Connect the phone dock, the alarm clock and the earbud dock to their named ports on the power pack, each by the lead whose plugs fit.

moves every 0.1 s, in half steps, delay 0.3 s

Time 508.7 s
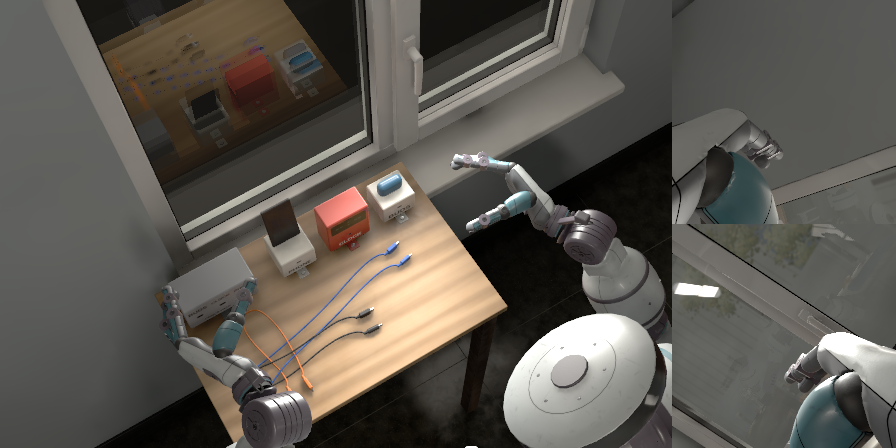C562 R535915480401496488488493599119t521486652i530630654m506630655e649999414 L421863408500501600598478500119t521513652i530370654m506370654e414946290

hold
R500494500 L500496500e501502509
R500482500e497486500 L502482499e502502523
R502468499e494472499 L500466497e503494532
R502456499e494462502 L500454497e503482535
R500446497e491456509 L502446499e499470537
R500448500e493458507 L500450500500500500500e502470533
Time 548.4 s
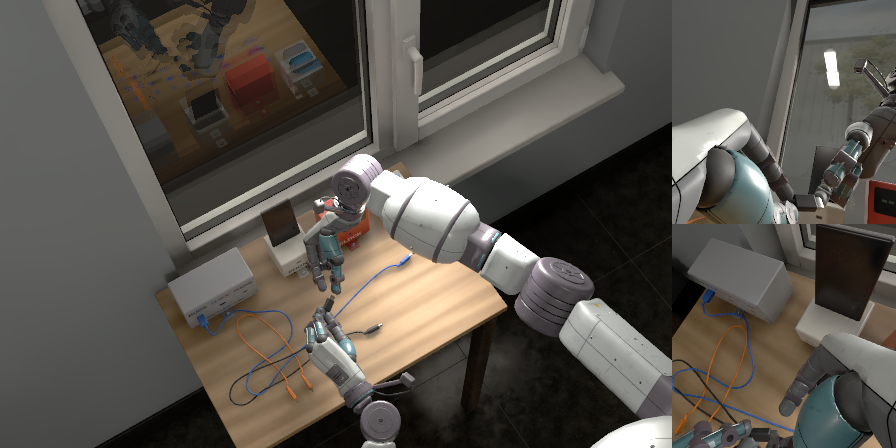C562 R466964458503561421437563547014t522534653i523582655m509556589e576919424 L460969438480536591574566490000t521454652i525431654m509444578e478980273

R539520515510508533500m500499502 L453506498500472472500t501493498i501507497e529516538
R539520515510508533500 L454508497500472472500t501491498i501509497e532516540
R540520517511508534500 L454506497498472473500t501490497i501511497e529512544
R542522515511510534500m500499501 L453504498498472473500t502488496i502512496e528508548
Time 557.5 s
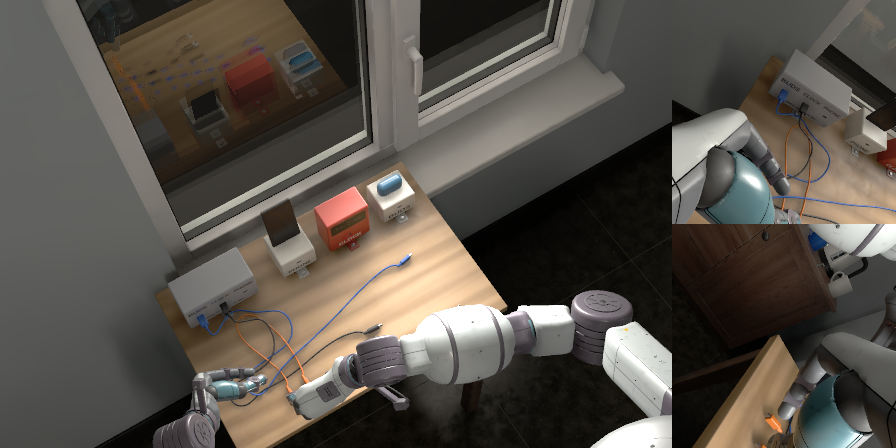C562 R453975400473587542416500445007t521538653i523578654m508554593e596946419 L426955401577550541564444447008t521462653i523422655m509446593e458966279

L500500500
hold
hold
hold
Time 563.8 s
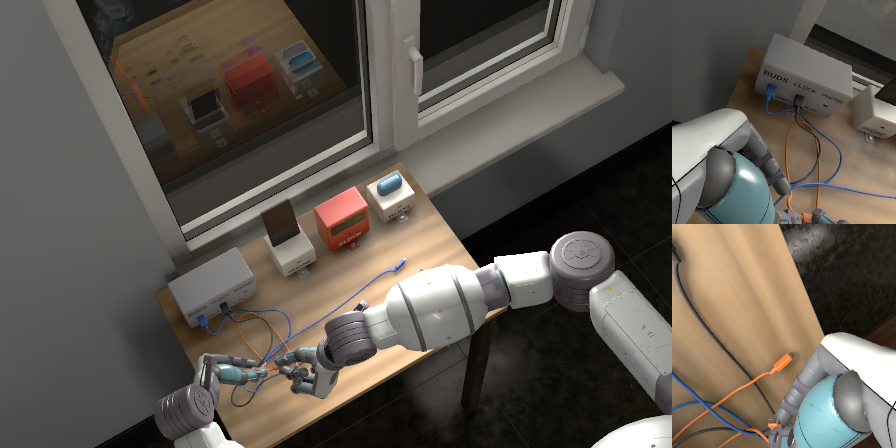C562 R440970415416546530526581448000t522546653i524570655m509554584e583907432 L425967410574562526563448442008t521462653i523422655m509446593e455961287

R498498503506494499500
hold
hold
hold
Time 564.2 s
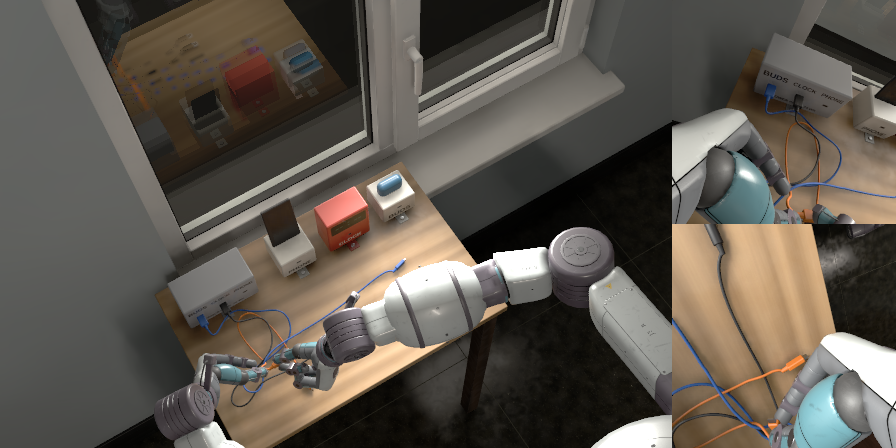C562 R440970416414545524532585458000t522546653i524570655m509554584e583905433 L425967410574562526563448442008t521462653i523422655m509446593e455961288

L503504500500500497500
L507508501498502496500
L512512501498502496500
L515514504498502496500
L518516504498502496500
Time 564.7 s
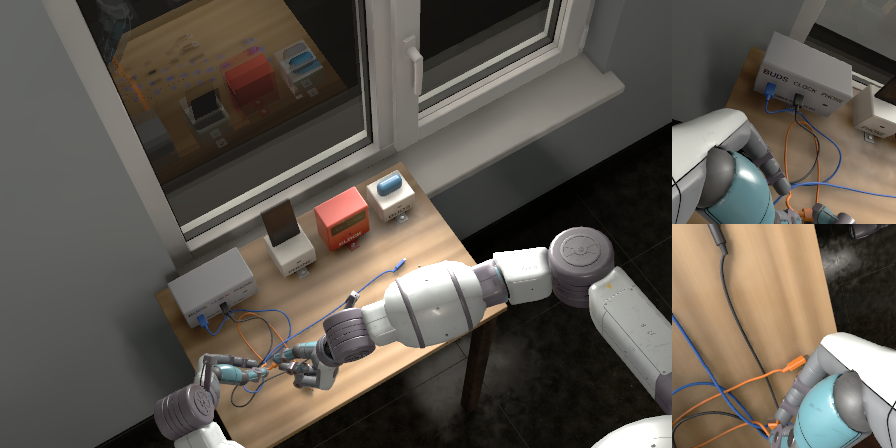C562 R440970416414545524532585458000t522546653i524570655m509554584e583905433 L426968410576560525562447442008t521462653i523422655m509446593e455961288

L518512504
L513510503
L508506503
hold
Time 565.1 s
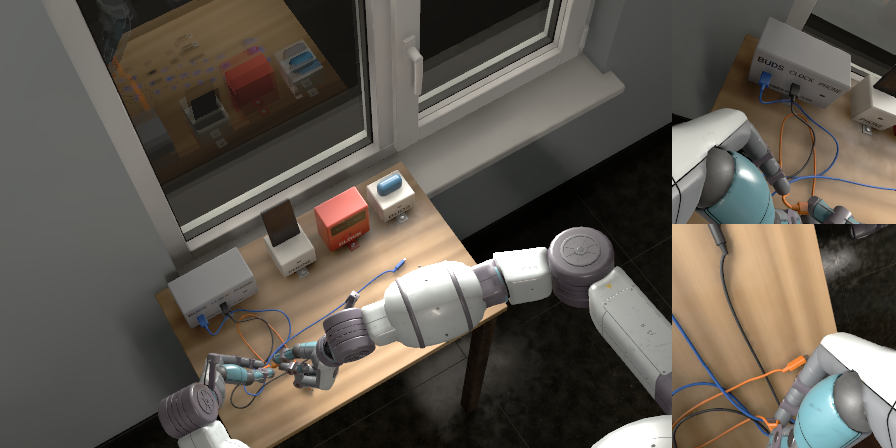C562 R440970416414545524532585458000t522546653i525570655m509554584e583905433 L429970410577559524560445442008t521462653i523422655m509446593e456962288

hold
hold
L504502498t500497500i500503500
L507504498t500495500i501505500
hold
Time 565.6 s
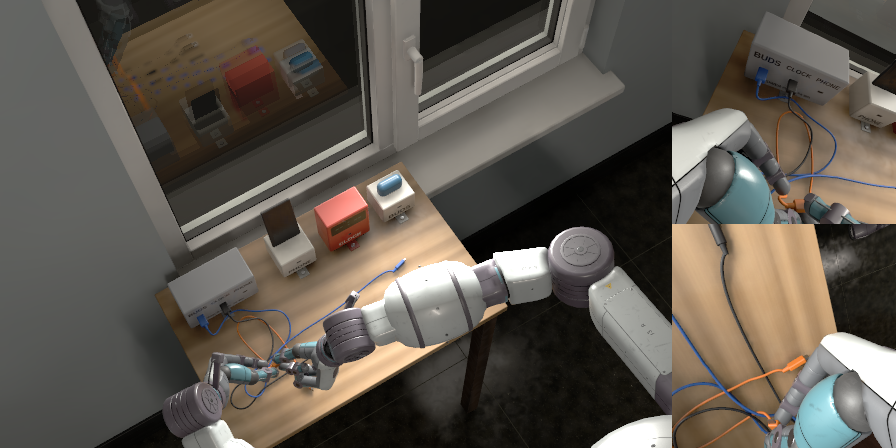C562 R440970416414545524532585458000t522546653i525570655m509554584e583905433 L430971411577559524560445442008t521462653i523422655m509446593e457963288

L503500500t500496500i501505500
R500500500 Lt500496500i501505500
Li500505500
Lt499496500i500506500
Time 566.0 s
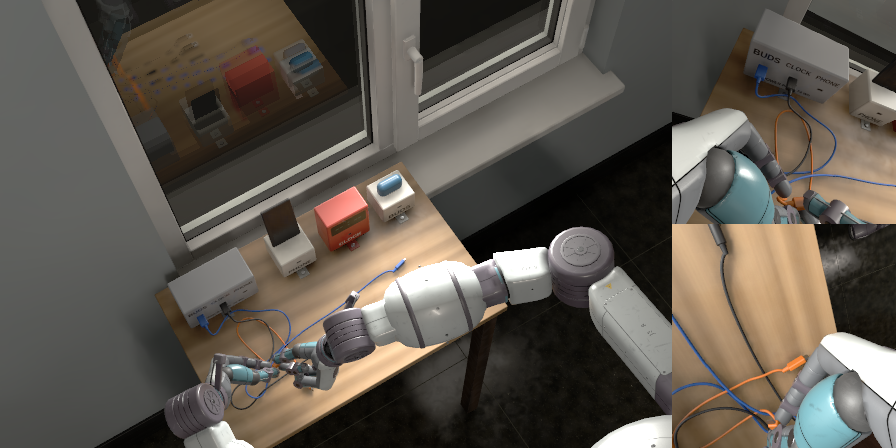C562 R440970416414545524532585458000t522546653i525570655m509554584e583905433 L431972411577559524560445442001t522458653i524426655m509446593e458964288

Lt500501500i501506500
Lt500498500i501505499
Lt501493498i502509497m500500498
Ri500496499 Lt501491498i501509497m500501496
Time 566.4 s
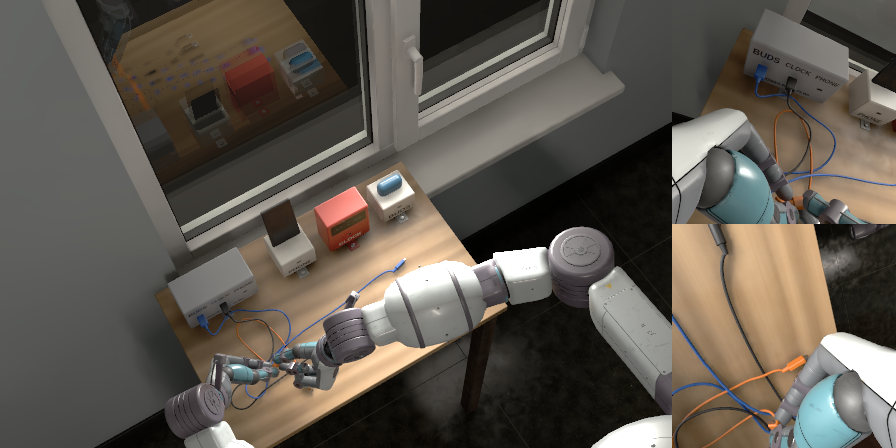C562 R440970416414545524532585458000t522546653i525570655m509554584e583905433 L431971411577559524560445442000t521455653i524430656m509446593e458964288

R497498500t500501500i500499500 Lt501490498i501508498
R497496500t500499500i500501500 L503498500t501488498i501508498m500500496
R497494500 L503494500t501487497i501509497m500500497
R500492500t500498500 L500492500i501511497m500500497
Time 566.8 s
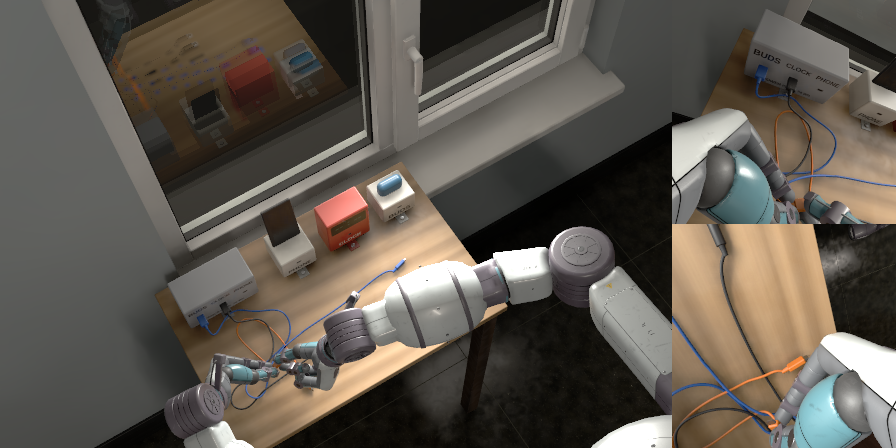C562 R440970416414545524532585458000t522546653i524570655m509554584e583905433 L431971411577559524560445442000t521455654i525435655m509446590e458964288

R501492498t501498500i500501500 L500490500t502486496i502512496m500500497
R506490499t501496500i500503500 L500492500t502488497i502510497m500500496
R519484495t500493500i499508499m500500503 L500494500t502489497m500500496
R532478492t500491500i499510499m500500506 L500494500500498500500m500500497
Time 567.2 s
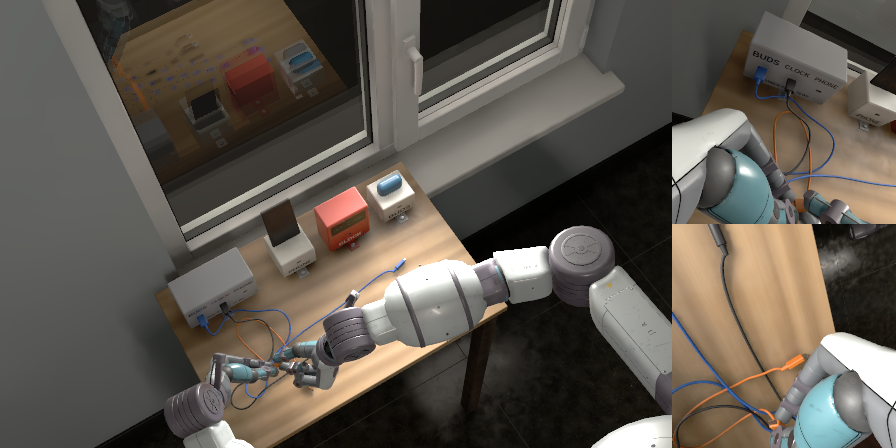C562 R440968416414545524532585458000t521544653i524572655m509554584e583905433 L431970411577559524560445442000t520454654i525434655m509446586e458964288

R545476492499500502500t500492500m500500503 L502496504500492503500m500499497
R551476497496502502500m500500503e551486523 L501498508501484506500
R544484515488506503500t500498500m500500503e554498519 L500502516503476510500
R533492536481508505500e554510515 L498502522503470512500m500499499
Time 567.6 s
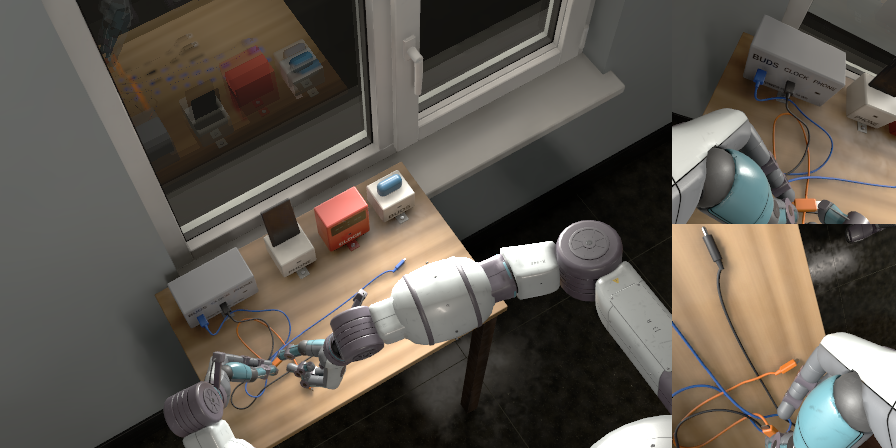C562 R446964415414544524532585458011t522536653i523581654m509554589e589902436 L431969411576559526562445444000t521453654i525434656m509446581e457963288

R527500557474512507500m500500503 L500506523503466512500t501488496i501511496
R521502570469514511500 L500506523504464514500t502486496i502513496m500499499
R521506573467516510500 L501506524503464515500t502485495i502515495
R520504572467516510500 L501506524503464515500t502484495i502517494
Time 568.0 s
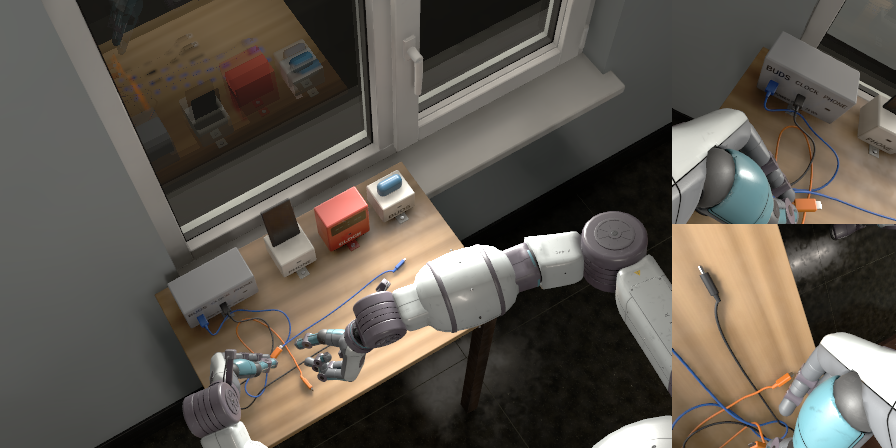C562 R454961419414544524527581448014t522534653i523582654m509554591e597902439 L430969415566564539575451455000t521453654i525434656m509445580e460966286

R520504572467516510500 L501506524503464515500t502482494i502518493
R519504573469516511500 L501508524504464514500t503481494i504519493
R519504573469516511500e535536494 L502506527504464514500i503519493
R520504572467516512500e531534494 L503508528502464514500t503485495i502514495
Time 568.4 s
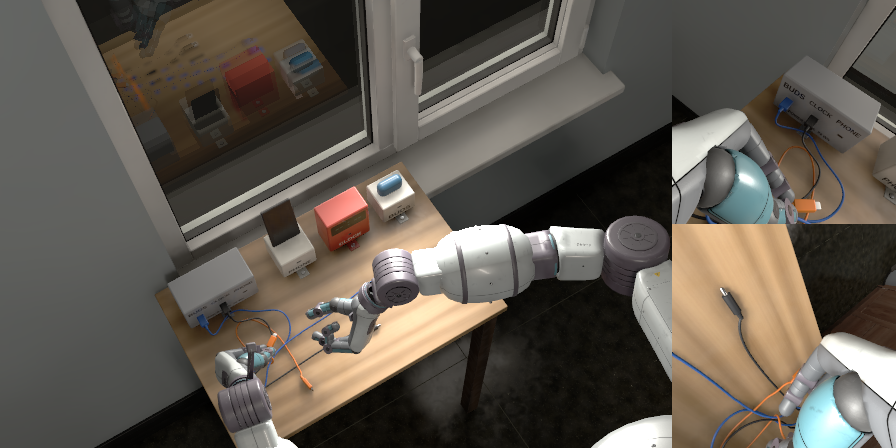C562 R459962437414544524512565425014t522533653i523582654m509554592e611912439 L429971421543569558590462479000t520453654i525434655m509444579e468973287

R520504572467516512500 L502506527502464514500t502490497i500509497m500501502
R520506572469516511500 L502506527503464515500t503491497m500501504
R520506572469516511500 L503508528503464515500m500501505e539516538
R520504572469516511500 L502510530503464515500e539512544
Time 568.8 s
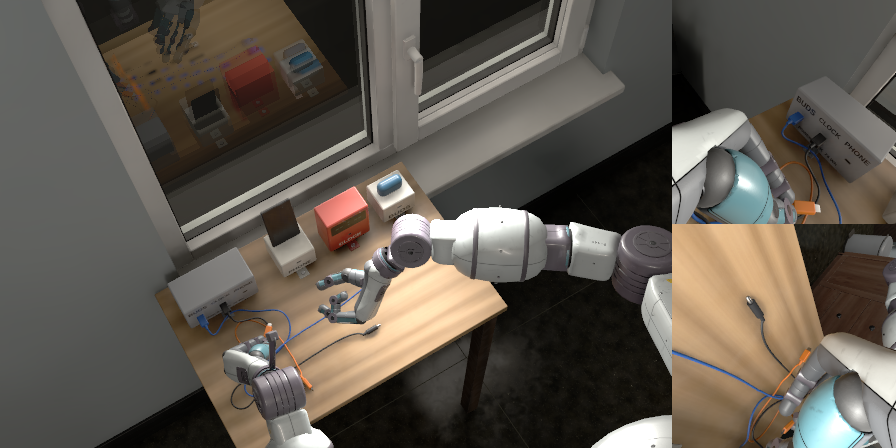C562 R463963453413543524497544410014t522533653i523582654m509554592e617920438 L428972427519571568596471503000t519453654i525435655m509444579e476977292

R518504570470516509500 L502510530503464515500i501508497m500500503e540510549
R518504565473514509500 L503510528502464514500e542506553
R513504548478512508500 L502510530502462514500e539502557
R508502532485508506500 L501508531503464515500e534498560
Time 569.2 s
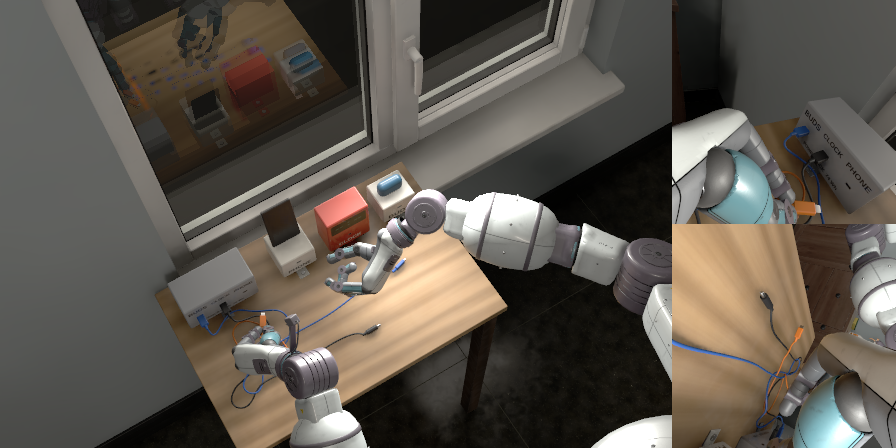C562 R467964466413542524485524404014t522533653i523582654m509554592e618925436 L427973433496570572595480524000t519453654i525435655m509445584e482980299

R503502515 L504512531502466514500e516490554
L501508531503468512500e494478549
L494506531503476510500m500500501e478470541
L490508528501486506500m500501500e472470532
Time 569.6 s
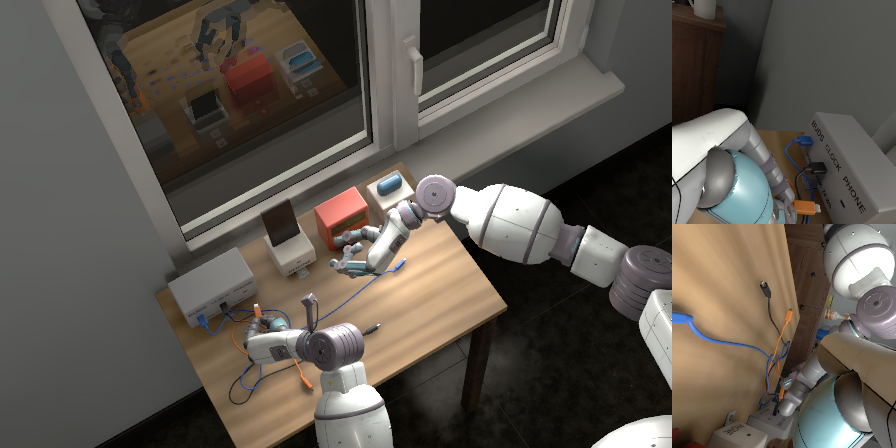C562 R470964476412541524478508403014t522533653i523582654m509554592e617929434 L427975439470567569587489548000t519453654i525434655m509445585e490981310

L488506521m500500499e480478522
L492504514500498500500m500500497e492490514
L497502508
hold
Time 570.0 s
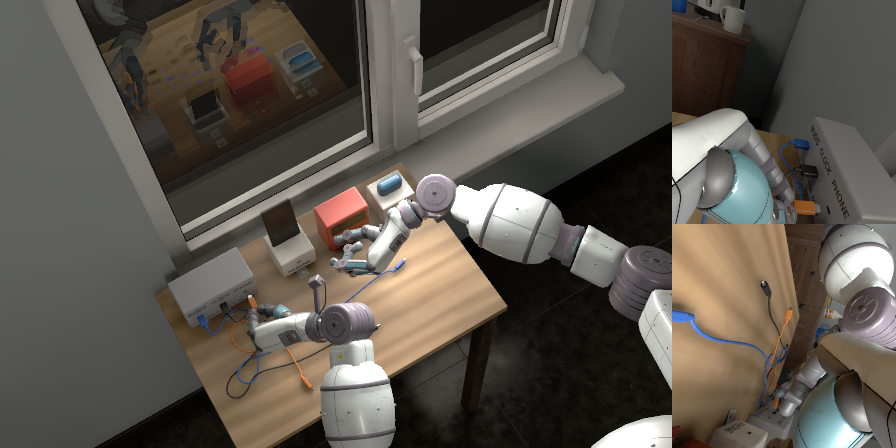C562 R470964476412541524478509403014t522533653i523582654m509554592e617929434 L425976445456563564579494561000t519453654i525434655m509446586e487975319

hold
hold
L500500500497498495500
L500498500495494491500
L500494503492492484500m500500499
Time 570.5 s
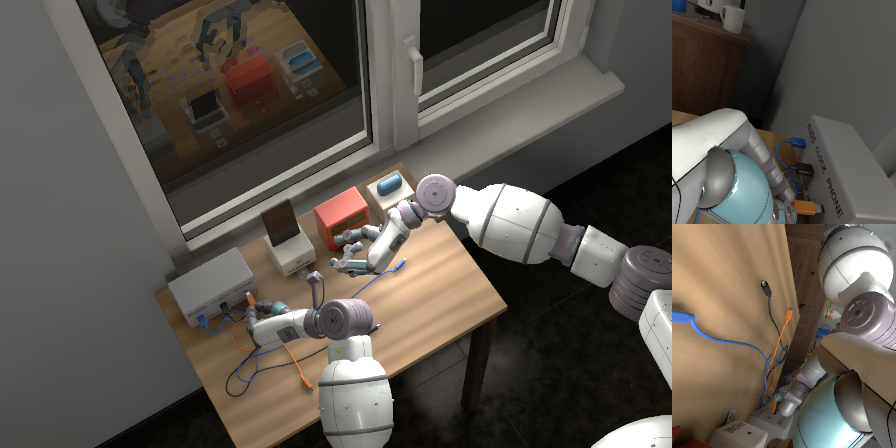C562 R470964476412541524478509403014t522533653i523582654m509554592e617929434 L424977446456563564579493561000t519453654i525434655m509445583e486974321

L500494503490490477500
L499492504490490477500
L498494506492490481500
L498498506496494489500m500500501
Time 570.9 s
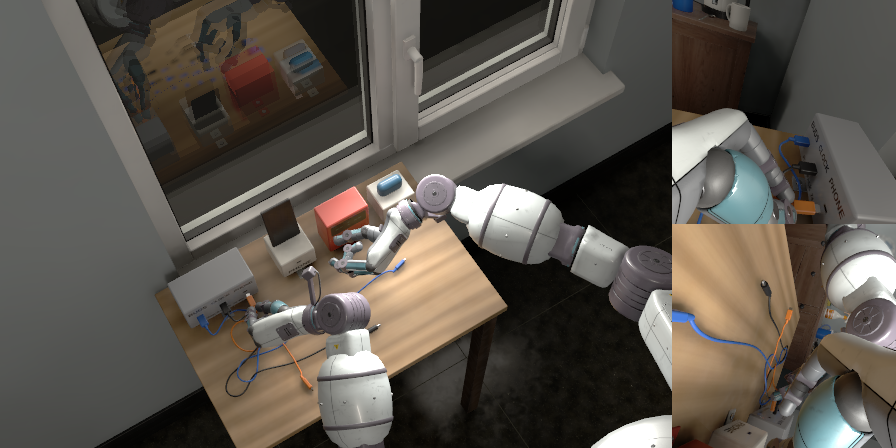C562 R470964476412541524478509403014t522533653i523582654m509554592e617930434 L424977446458568560576490564000t519453654i525434655m509445583e487972325

L499498504498498496500
L499500502
Lm500500499
hold
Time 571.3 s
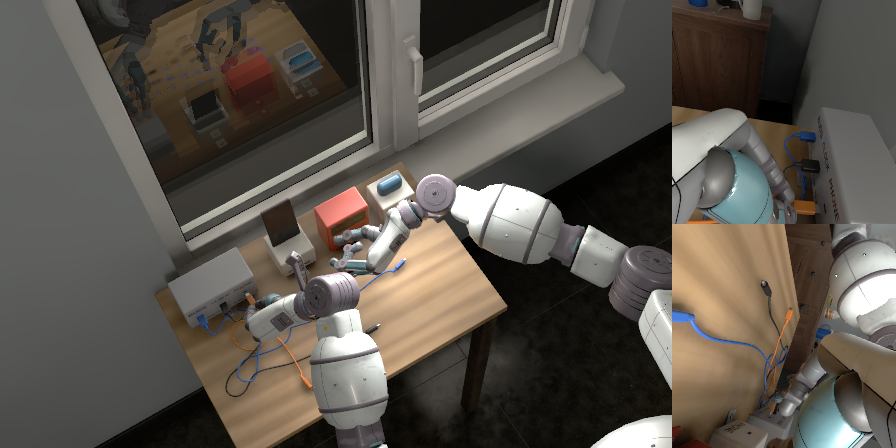C562 R470964476412541524478509403014t522533653i523582654m509554592e617930434 L424976447464577553570484570000t519453654i525434655m509445583e489968333

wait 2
L497500500
L496500502
L495500506
L495500509
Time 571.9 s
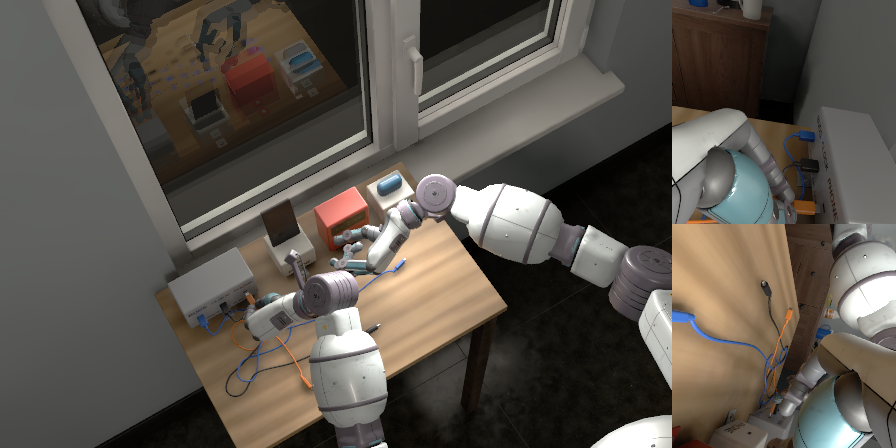C562 R470964476412541524478509403014t522533653i523582654m509554592e617929434 L424976447464577553570484570000t519453654i525434655m509446582e488968333

L495500509
L497500508
L497500508500500500500m500500501
Lt503491498
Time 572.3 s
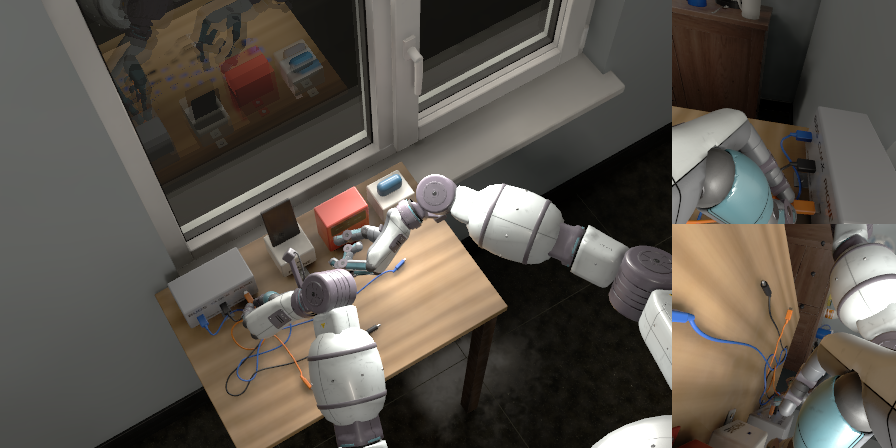C562 R470964476412541524478509403014t522533653i523582654m509554592e617929434 L423976448464577553570484570000t519453653i525434655m509446582e488967334

Lm500500502
Lm500500502
Lm500500502
Lm500500502
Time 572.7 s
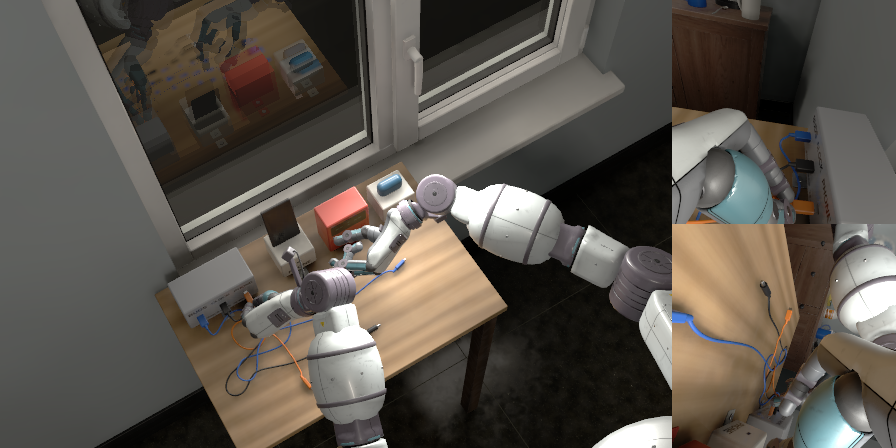C562 R470964476412541524478509403014t522533653i523582654m509554592e617929434 L423976449464577553569484570000t518452653i525433655m509446583e488966335

L497502508499500502500
L498502509496498505500
L499500512498498506500
L496502515499498504500
L493502515
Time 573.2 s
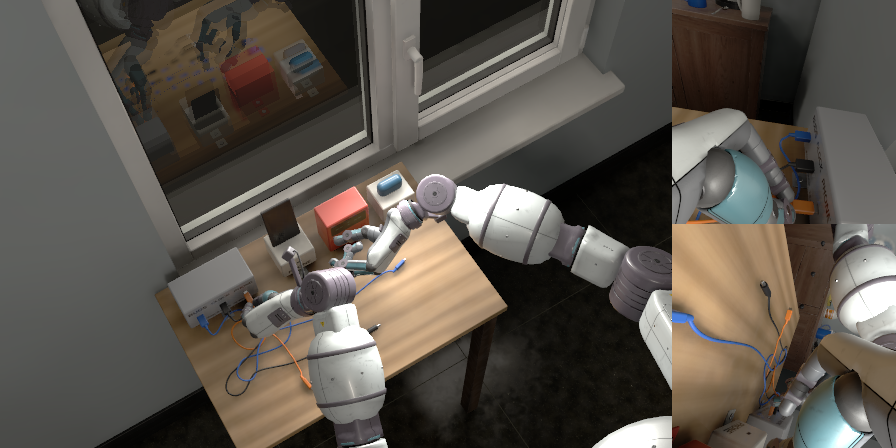C562 R470964476412541524478509403014t522533653i523582654m509554592e617929434 L423976449464577552569485570000t518452653i525433656m509446585e488966335

L495504516
L495504516e494490508
L495504516
L493504515
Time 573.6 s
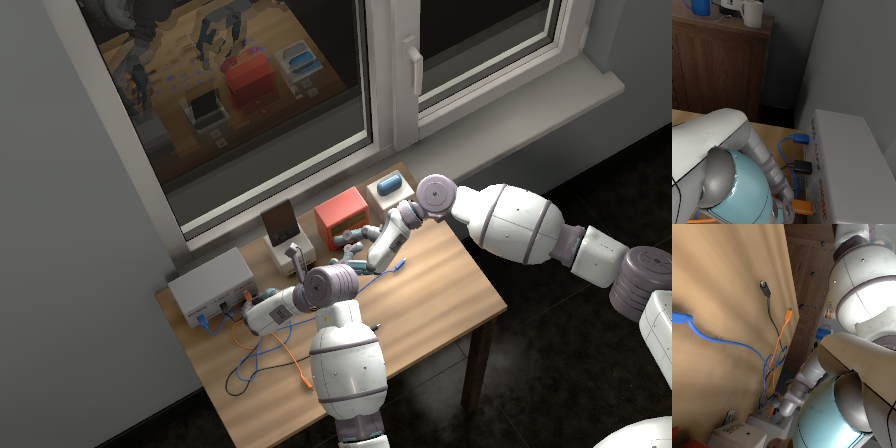C562 R470964476412541524478509403014t522533653i523582654m509554592e617929434 L422975450461577550569488572000t517450653i524432656m509446586e488965337

hold
hold
hold
L495504509
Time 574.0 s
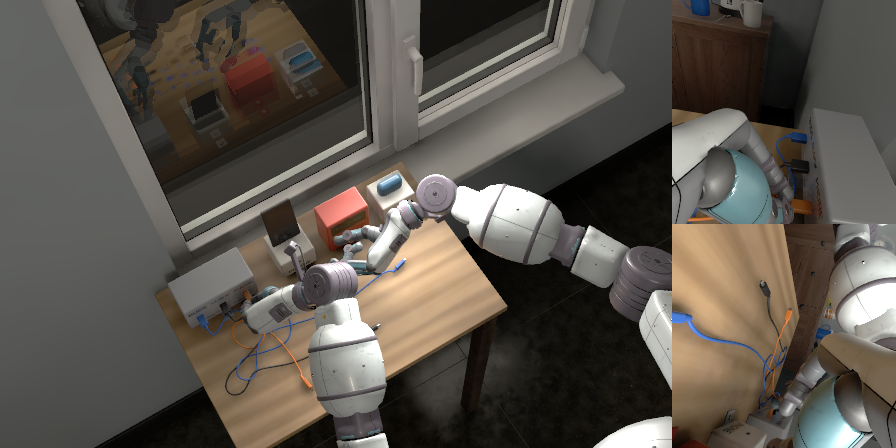C562 R470964476412541524478509403014t522533653i523582654m509554592e617929434 L422976450461577550569488572000t517450653i524431656m509446586e488964337

L498504506
L499504502m500500499
L500504500i502512497
L500502497m500500498
L501502496m500500498
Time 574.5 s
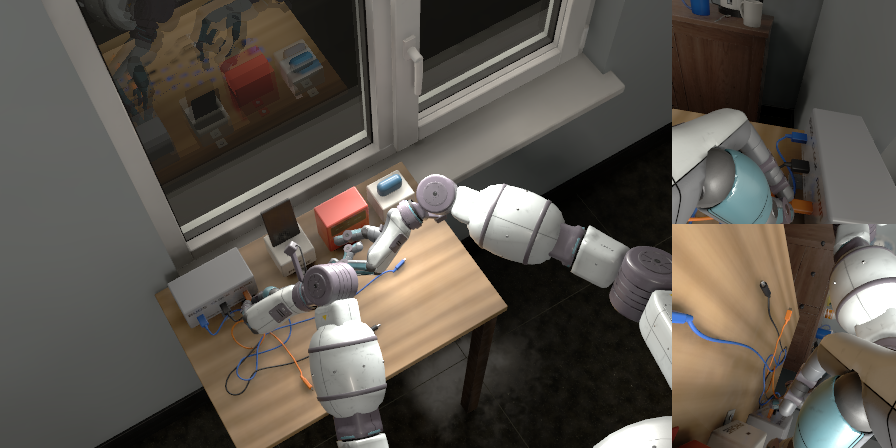C562 R470964476412541524478509403014t522533653i523582654m509554592e617929434 L422975450461577551569488572000t517450653i524431656m509446586e488965337

Lm500499497
Lt503494499i501507498m500500499
Lt503493498i501508498
Lt503494498i501507498m500500502
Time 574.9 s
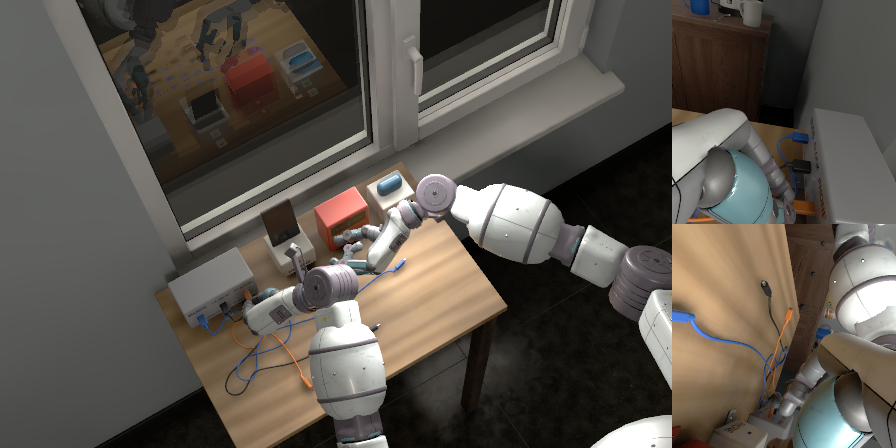C562 R470964476412541524478509403014t522533653i523582654m509554592e617929434 L422976450461577551569488571000t519452654i525434656m509446584e488965336

Rt500501500 Lt503493498
R499500494498502499500t500504500i500497500 Lt503497499i500502499m500500503
R498498486497504498500 L501498498t502504500i498491501m500501506
R495498473497506495500i500497500 L502498497t502509499i497484501m500500507
R495498465495508493500t500504499i500496499 L504494495t502509499i498486499m500500507
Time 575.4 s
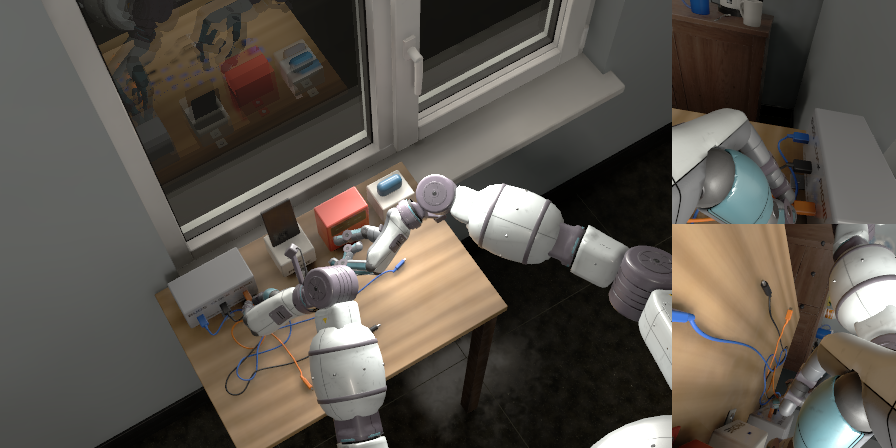C562 R470964476412541524477509403014t522534653i523582654m509554592e617929434 L422976450461577551569488571000t519453654i525435655m509445584e488965336

R494496459493510492500t500499500i500500501 L506482492i499487498
R494496459493510492500t500502500i500498500e518484509 L509470489t501503500i500495498
R494498459493510492500t500509498i501491498m500500497 L508464486500504497500i500499500
R494498459493510492500t500499500i500498499m499500500 L506464482501512496500
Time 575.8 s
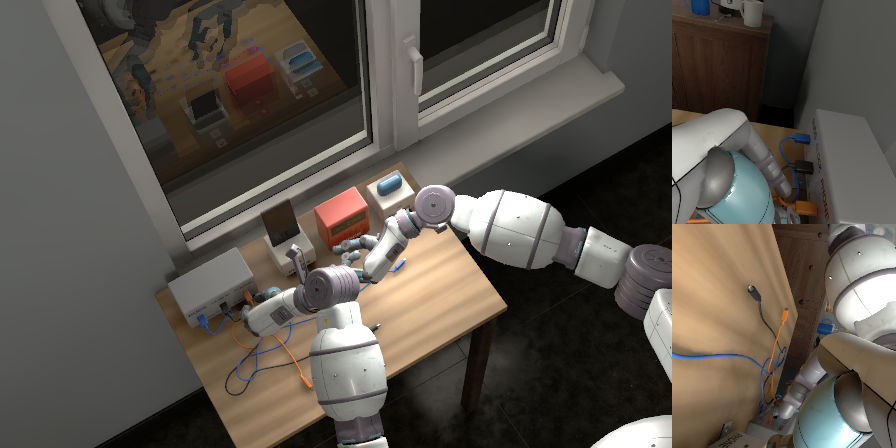C562 R469964470415546527472507404007t522538653i523578654m509554592e620929434 L423975449461577551569488571006t521461653i523423655m509446592e488966336

R495498458493510492500t500498501i500502501 L503474480501520493500i500502500
R494496459493510492500m500500502 L500484477502528491500e473512453
R494498459493510492500 L500488477503534490500i500501500
R492498458493510492500 L499492476503536487500
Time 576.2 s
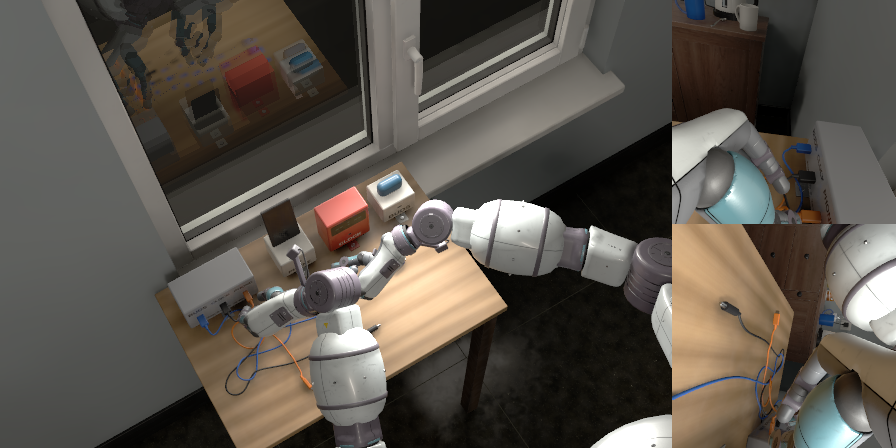C562 R468964460422553532464504407004t522540652i524575654m508554592e624925437 L425967445468578554574485565009t522463653i523421655m509446593e486967332

R492498458493510492500e497468513 L499494476503538487500
R493496461493510492500 L499494476503538487500
R495498461493510492500 L497492478503536487500
R494500459492510491500 L497492478504536488500
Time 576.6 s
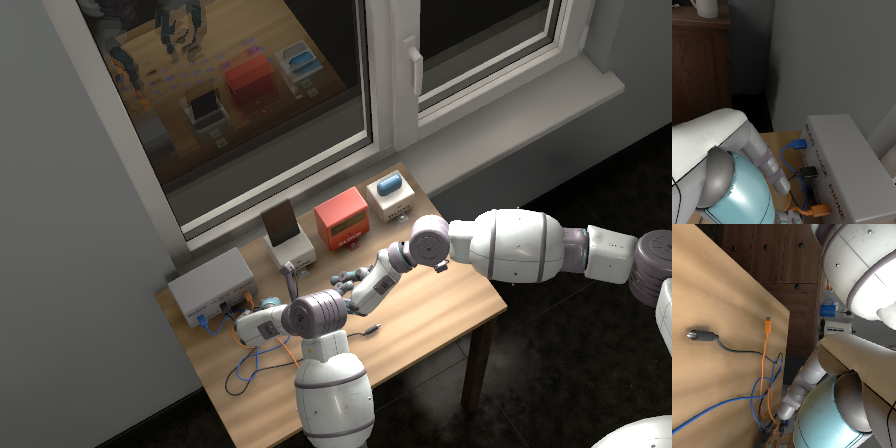C562 R466964452428559536456501410008t522538653i524578655m509554593e624919439 L426965440490578561587477544009t522463653i523421655m509446593e480970320

R494502457492510491500 L499492479504536488500e471498456
R491504450493512489500 L497494478501536488500
R490510441492514488500e474454510 L496494479503538487500
R488516434488516486500 L499494479503538487500
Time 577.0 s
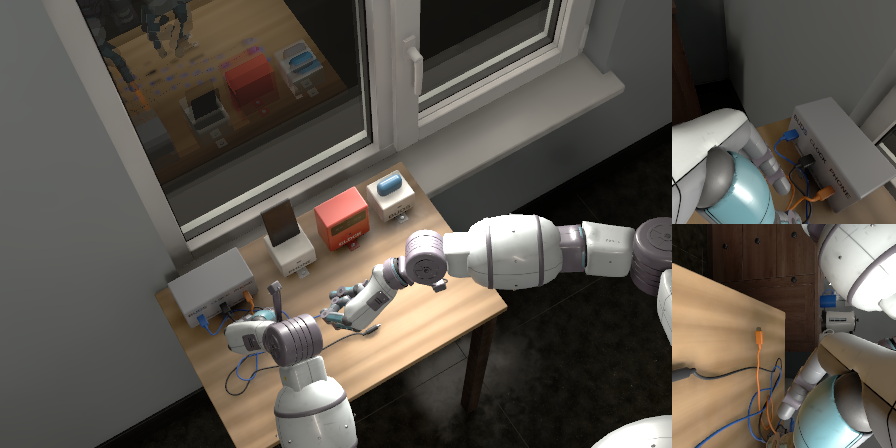C562 R465964443434565538449500414008t522538653i524578655m509554593e622912441 L427964436514577562593469519009t522463653i524421655m509446593e475971311

R488520432488518486500 L496494479503536487500
R489520430488520486500 L498494480503536487500
R489520430487520484500 L498494480503536487500
R489520430487520484500 L499494482503536487500
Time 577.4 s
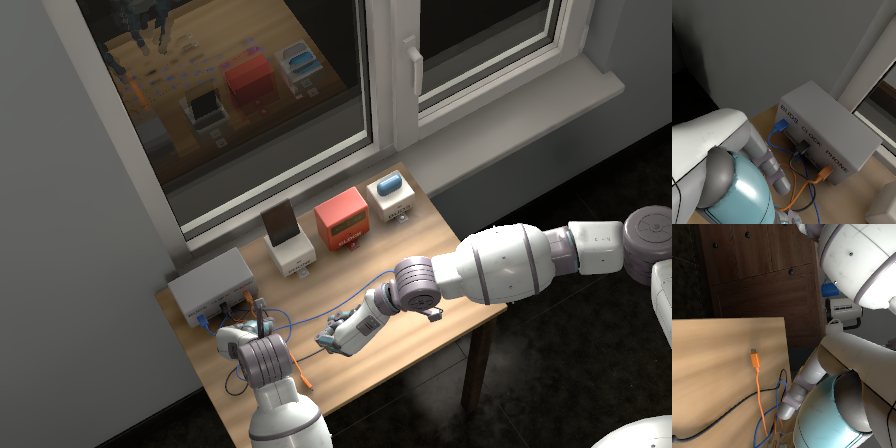C562 R463967431444572540441499420008t522538653i524578655m509554593e618905442 L428962431534574557592461495009t522463653i524421655m509446593e470970306

R488520432488518486500 L499494482503536487500
R487518436489516489500 L499496482503536487500
R492514453492514491500 L498496483503536487500
R495508468495508493500 L498496483501536488500
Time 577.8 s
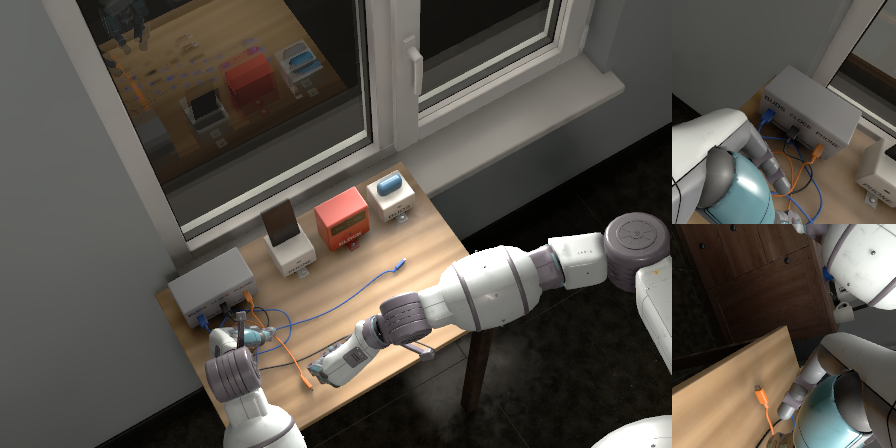C562 R461972414460582540428499430008t522538653i524578655m509554593e607910440 L429961426558568545582452468009t522463653i524421655m509446593e464966302

R498504486 L501494483501534488500
R499502494500502500500 L501496486501532488500
L501498488502526491500
L501496493502516494500
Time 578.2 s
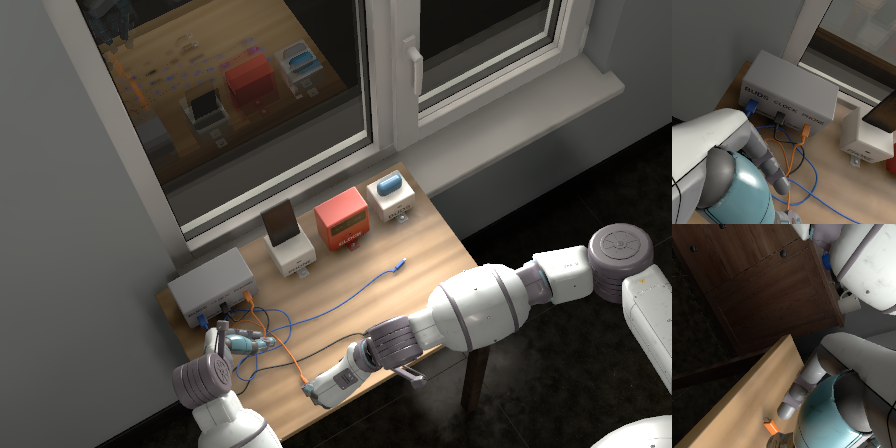C562 R460974407467586539424500435008t522538653i524578655m509554593e603913438 L429959422572563530568447449009t522463653i524421655m509446593e461963302

L501498496500508497500
hold
L500500500500500500500
hold
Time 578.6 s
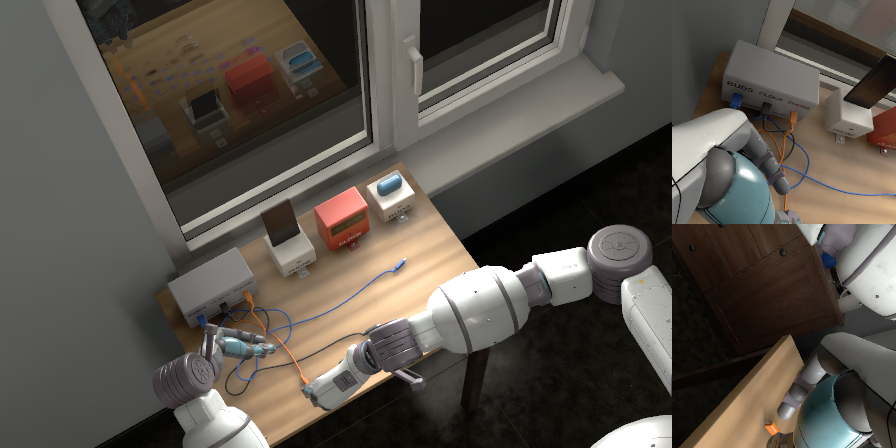C562 R460975406467586540423500436008t522538653i524578655m509554593e602914437 L430959419580558518555444438009t522463653i524421655m509446593e458959305

R499500502
R493504502
R485510503
R474516507498502499500
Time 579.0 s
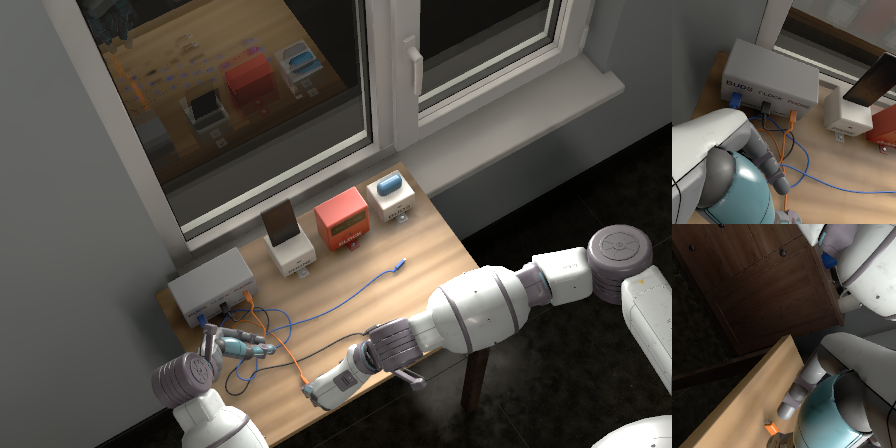C562 R460975407467586540423500436008t522538653i524578655m509554593e602914437 L430959419580558518555444438009t522463653i524421655m509446593e458959305

R466522511
R464524510500502500500
R473524509
R485522503e485504493
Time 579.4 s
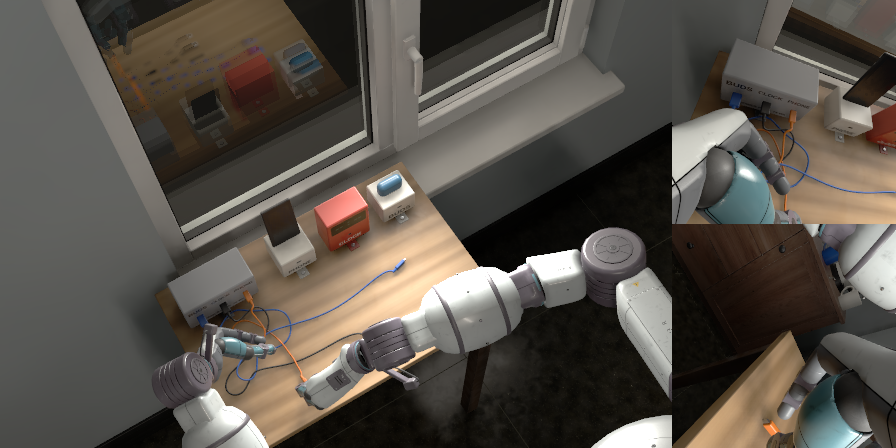C562 R456977408468586539423500437008t522538653i524578655m509554593e600914436 L430958419579558518555444438009t522463653i524421655m509446593e458959305

R494520501500502500500
R500514500
R502510501 L500500500
R502510501i500501500
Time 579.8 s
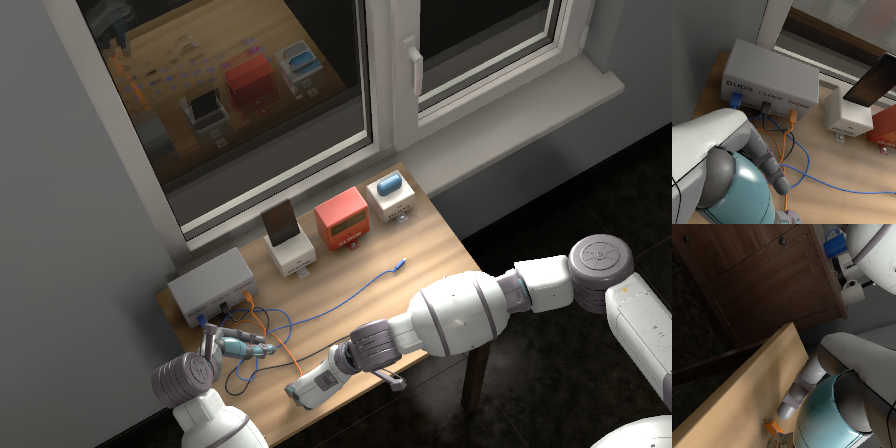C562 R451982409468586540422500437008t522538653i524578655m509554593e594916434 L430959419579558518555444438009t522463653i524421655m509446593e458959305

R502510501500500500500
hold
R502510501
Rt500502500i500499500 L500500503
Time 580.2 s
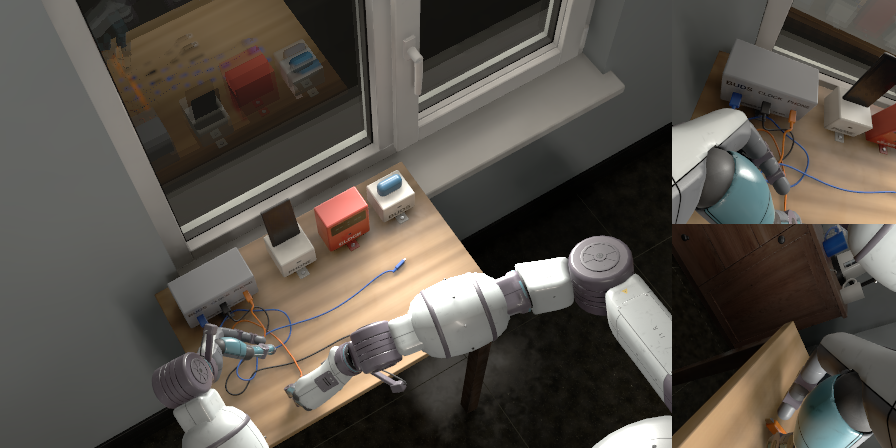C562 R451983409468586540422500438007t522538653i523578655m509554593e594917434 L430958419579558518555444438009t522463653i524421655m509446593e458959305

R503508500t500506500i501495500 L507502508500502500500
R504506501 L516506515499504502500
R507504501t500505500i501494500 L532510530496506502500
R509504502t500505500i501493500 L543510542496508502500
R507504501t500505500i501493500 L550512547496510502500
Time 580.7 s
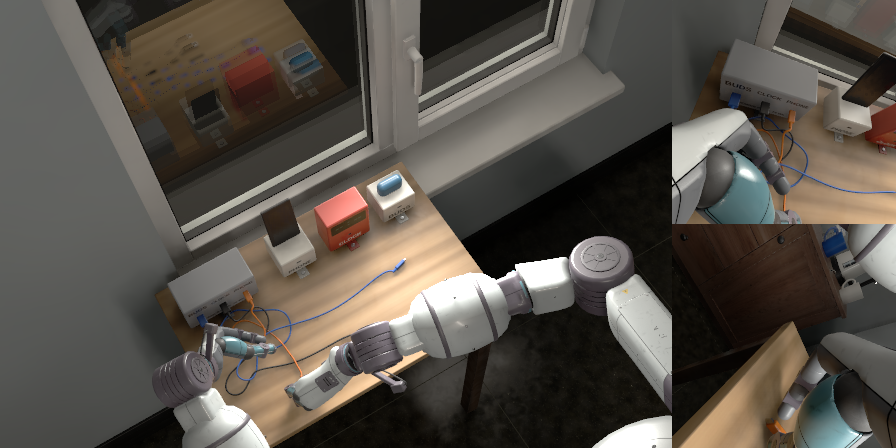C562 R451983409468586540422499438004t522541653i523577655m509554593e595917434 L431959420580558518555444438009t522463653i524421655m509446593e458959306

R504504501t500505500i501492500 L548512543498508503500
Rt500505500i501492499 L538508533499506502500
R502502501t500503499i501493498 L522506520499504502500
R500496500t501507497i502490496m500500497 L510504510
